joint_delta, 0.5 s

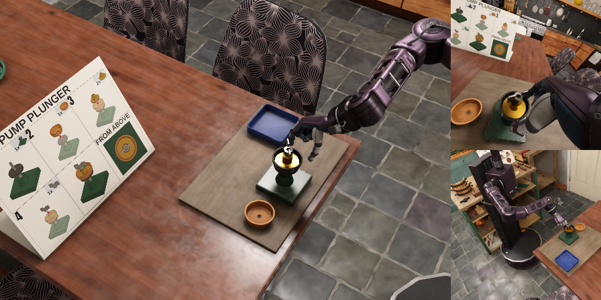R joints 85 36 -96 102 41 -76 120, 590 -98 907, 23 30 -93, 79 -62 0, 35, tips 13 6 105, 13 70 105, 5 37 62, -8 34 56, -18 33 50. Torso joints 623. Base. Camera 587 809 1892, 14 -65 -75, -98 -21 1

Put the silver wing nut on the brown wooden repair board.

R495445511422508512479501t500499500i500502500m500500500r500500501l500501500 B500500500
